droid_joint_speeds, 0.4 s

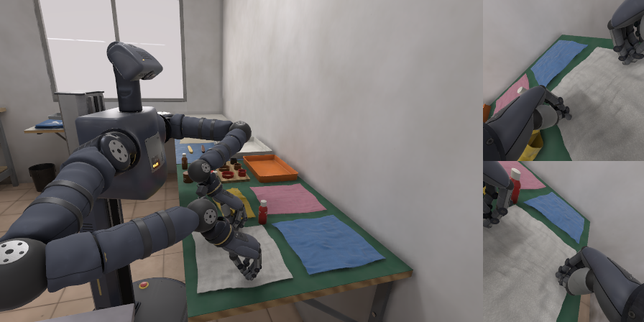R joints 27 79 -40 130 55 -53 35, 442 -277 32, 2 4 -100, 94 33 3, 0, tips 14 46 122, 23 51 126, 3 49 125, -13 50 121, -28 53 109. L joints 88 0 -104 114 49 -96 123, 395 -93 33, 1 -5 -100, -100 -8 -1, 0, tips 12 -57 121, 23 -43 121, 4 -65 125, -13 -51 122, -27 -52 110. Torso joints 605. Base. Camera 449 -821 522, -4 94 -33, 100 5 3

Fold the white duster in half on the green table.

[0.00, -0.01, -0.01, -0.03, 0.04, 0.01, -0.03, 0.36, -0.001, -0.113, 0.004, 0.003, 0.107, 0.003, -0.003, 0.099, 0.003, 0.000, 0.091, 0.005, -0.001, 0.085, 0.004, -0.02, -0.05, -0.01, -0.04, 0.00, -0.06, 0.06, 0.44, -0.009, 0.109, 0.008, 0.007, -0.110, 0.007, -0.001, -0.055, 0.003, -0.003, -0.098, 0.001, -0.001, -0.090, -0.002, 0.000, 0.000, 0.000, 0.000]
